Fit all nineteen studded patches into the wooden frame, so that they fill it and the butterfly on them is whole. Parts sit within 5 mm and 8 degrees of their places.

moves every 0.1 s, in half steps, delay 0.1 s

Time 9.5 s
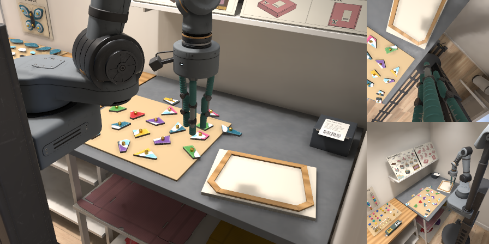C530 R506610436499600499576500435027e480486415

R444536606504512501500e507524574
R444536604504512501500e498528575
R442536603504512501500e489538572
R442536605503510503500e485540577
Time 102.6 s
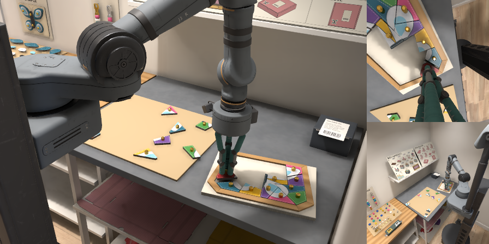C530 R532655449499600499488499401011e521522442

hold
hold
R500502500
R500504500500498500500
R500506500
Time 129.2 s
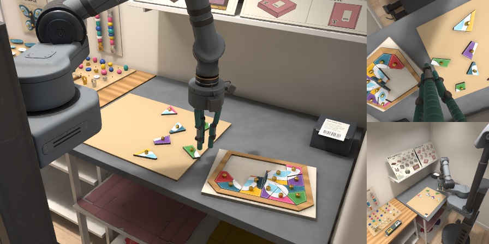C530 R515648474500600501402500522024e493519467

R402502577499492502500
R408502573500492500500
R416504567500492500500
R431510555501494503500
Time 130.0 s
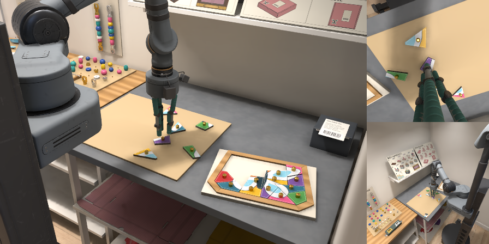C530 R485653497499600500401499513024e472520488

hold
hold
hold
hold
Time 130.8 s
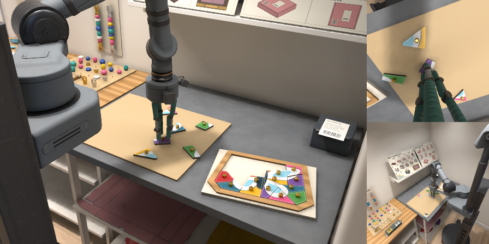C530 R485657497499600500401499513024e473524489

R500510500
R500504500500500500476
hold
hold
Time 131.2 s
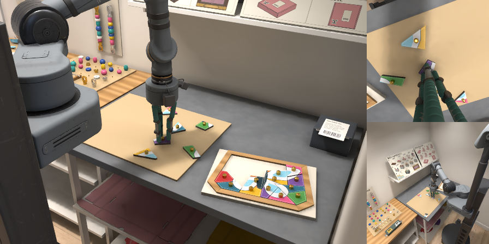C530 R485659498499600500401499513022e474526490

hold
hold
hold
hold
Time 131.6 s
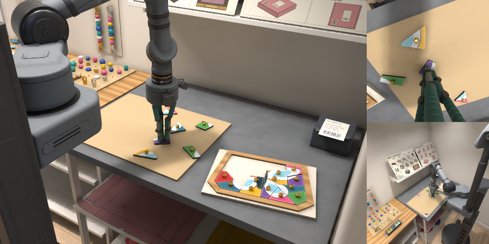C530 R485659498499600500401499513011e474526490

hold
R500498500
R500482500
R503466497500496500500
R513454492500486500500
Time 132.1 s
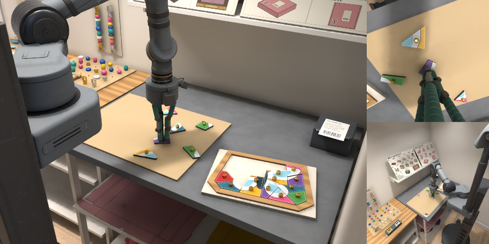C530 R485657498499600500401499513011e473524489

R528452486500474500500
R549460479498456499500
R568474472498440499500
R578488467500430500500
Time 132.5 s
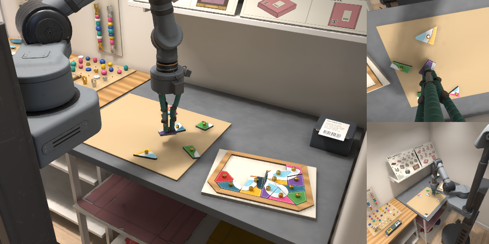C530 R491647495500600500400500492011e474516484

R583496467500426500500
R581500466500426500500
R581500466500424500500
R581500466501426498500
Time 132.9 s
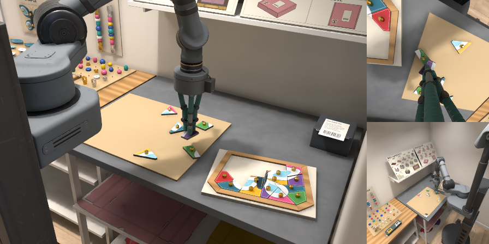C530 R509645487499600500419499441011e487516478

R584500465501424498500
R584500465500424500500
R583500467500424500500
R583500467501424498500
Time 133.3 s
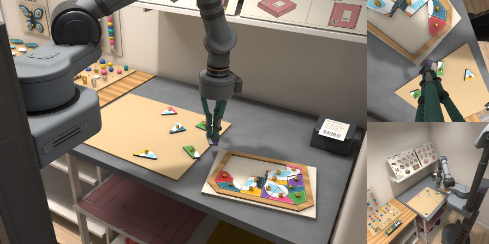C530 R527645480499600500465500407011e500519471

R581500466501426498500
R581500466501424498500
R581500466500424500500
R583498467500426500500
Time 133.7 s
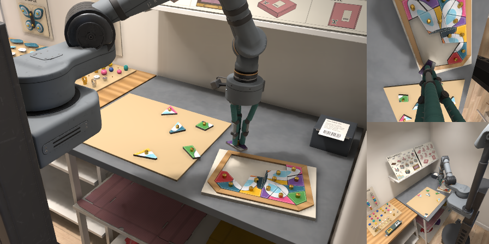C530 R545646472499600500522500402011e512523464

R583500467501426498500
R576510468501430498500
R566520472501438498500
R546530482501458498500
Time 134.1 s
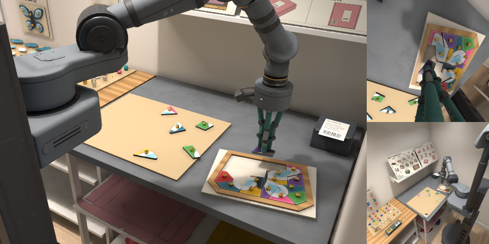C530 R563646465499600500570501429011e523529456

R527536490501476498500
R511532497501490498500
R502522501500496500500
R500512500
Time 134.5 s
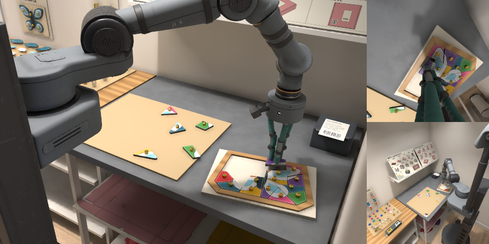C530 R570654462499600500584501446011e528538453

hold
hold
hold
R499500502500498500500
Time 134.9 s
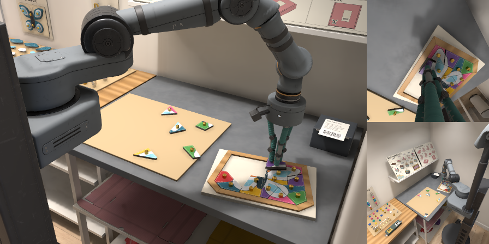C530 R570655462499600500584501446011e529539453

R499504502498494499500
R500506500498492499500
R499508502500496500500
R500508500
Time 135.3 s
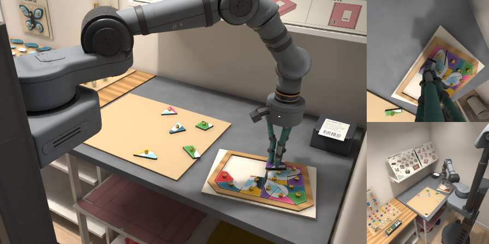C530 R570656462499600499587500450011e528540454

R500508500
R502506501
R508504503
R508502503
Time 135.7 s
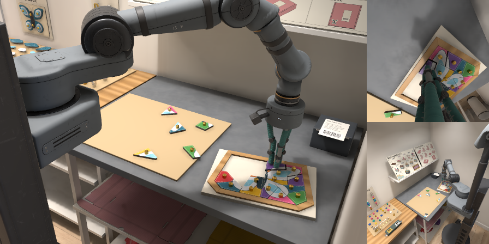C530 R570658462499600499586501450011e529541453

R504504501
hold
R500500500
hold
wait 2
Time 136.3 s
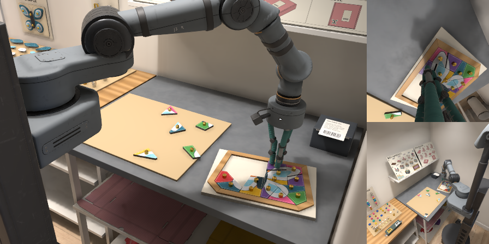C530 R571658463499600499586501450011e529542454

hold
hold
R500500500500500500510
R500500500500500500508
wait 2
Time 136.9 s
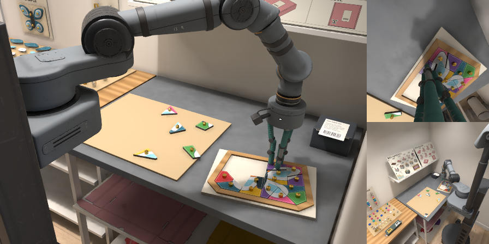C530 R571658463499600499586501450019e529542454

hold
R500488500
R500474500
R488464511
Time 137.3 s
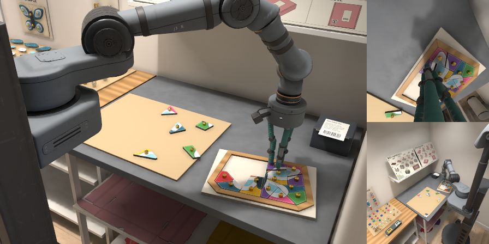C530 R571656463499600499586501450019e529542453

R472460527500502500505
R451468551500504500500
R432480572500504500500
R418490587500506500500
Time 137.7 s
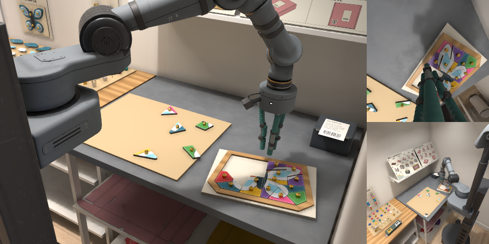C530 R563649471499600500585500448024e524533458

R413498591500506500500
R410500592499506502500
R412500593499506502500
R412500593499506502500
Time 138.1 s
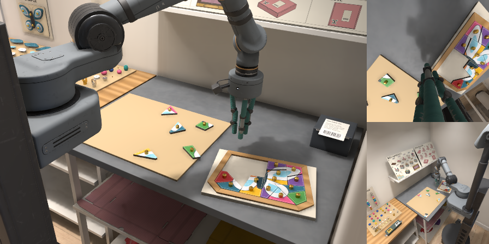C530 R544648491500600500583500444024e513527473

R411500595500506500500
R410500592500506500500
R410500592500506500500
R412500593499506502500
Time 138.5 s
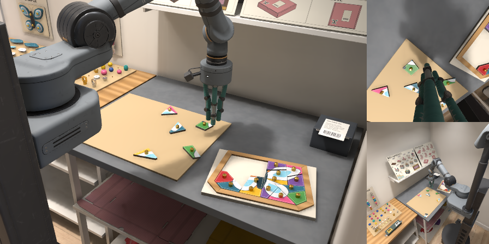C530 R524648511500600499580499440024e499525489

R412500593501506503500
R413500591502508501500
R410500592500506500500
R418502588500506500500
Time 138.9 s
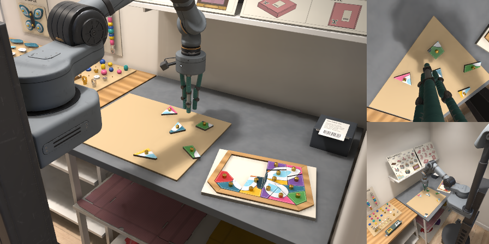C530 R505648532499600499577500436024e484526502

R425506580502506501500
R444514561502504501500
R467524535
R486528516
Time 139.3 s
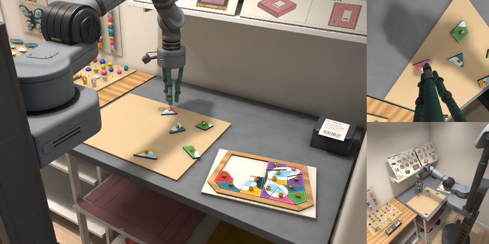C530 R490650547499600498574499433024e471531512

R498524506
R501516503
hold
hold
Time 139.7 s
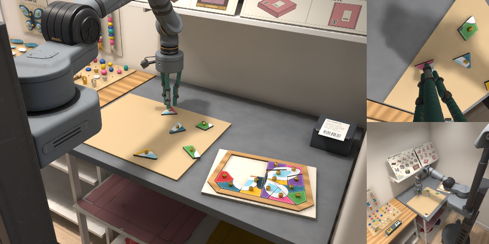C530 R489655548499600498574500433024e470536514

R502508501
R502518501
R500520500
R500514500
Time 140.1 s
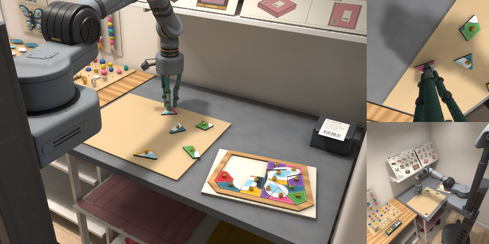C530 R489657548499600499574500433024e470538514

R500508500
R500504500502500501476
hold
hold
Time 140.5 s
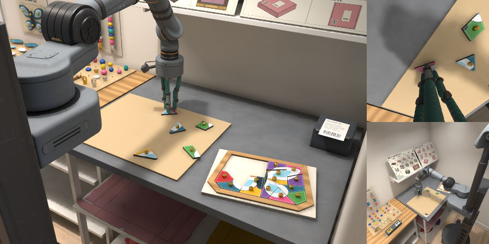C530 R489659548499600499574500433021e471539515

hold
hold
hold
R500498500
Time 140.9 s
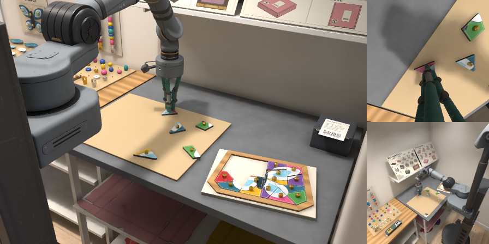C530 R489659548499600499574500433011e471539515

R500482500
R501462496
R509450480498496499500
R520448460498490499500
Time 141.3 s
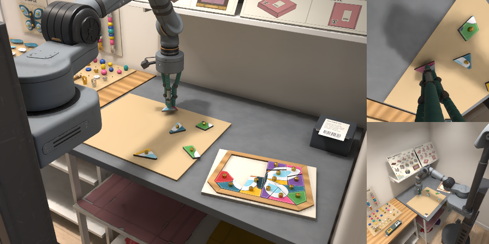C530 R489653548499600500575500433011e470536514

R535460434500482500500
R549472411499476502500
R555486398497474501500
R556498394497474501500
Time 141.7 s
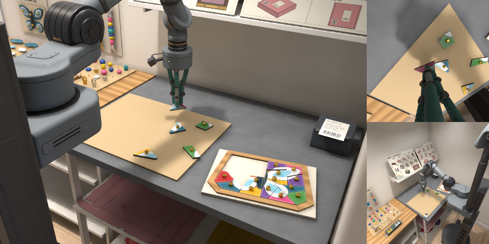C530 R498645532499600500584501445011e476523505

R557502393498472499500
R558502391498472499500
R558500391498472499500
R556500394500472500500
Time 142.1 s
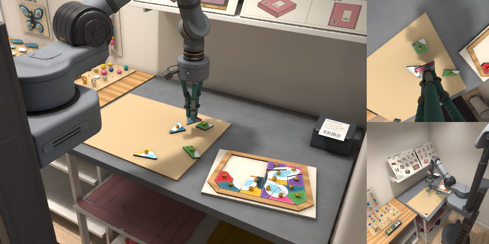C530 R511645508500600500593500464011e489518492

R557500393499470502500
R559500393497472501500e554496427
R559500393498472499500e548498425
R556500394498472499500
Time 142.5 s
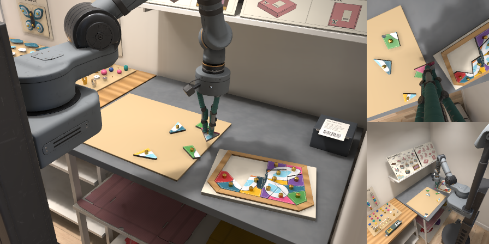C530 R524645484499600500599501485011e503515476

R557500393498472499500
R556504394498472499500
R552510401498474499500
R546518414498476499500
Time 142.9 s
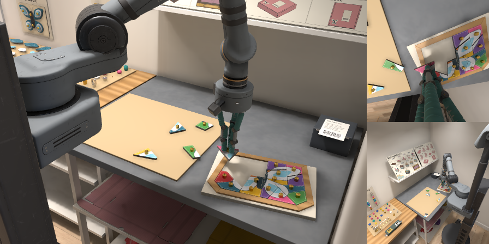C530 R536646461499600500600501507011e514515458

R533530439500484500500
R520536467501490498500
R510532489499496497500
R503524497
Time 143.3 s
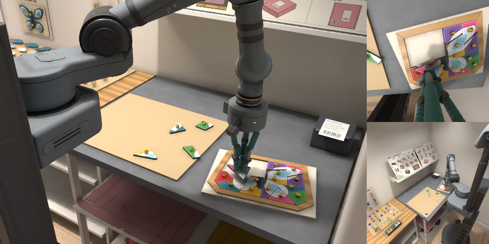C530 R542653449499600500598501518011e522521447

R500512500
hold
hold
R499500502
R499502502500506500500
